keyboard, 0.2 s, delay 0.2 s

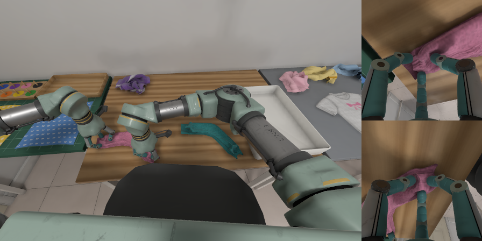R -130 534 243, 0 100 0, -23 0 -97, 22, tips 0 -21 145, 16 9 145, -16 9 145. L -347 534 310, 0 100 0, 98 0 20, 36, tips 0 26 147, 23 -13 147, -23 -13 147. Base. Head 3 52. Camera 1333, 0 79 62, 100 0 0

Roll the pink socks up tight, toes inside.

R> d1 s1 z2 thumb 0 0 1 L> a1
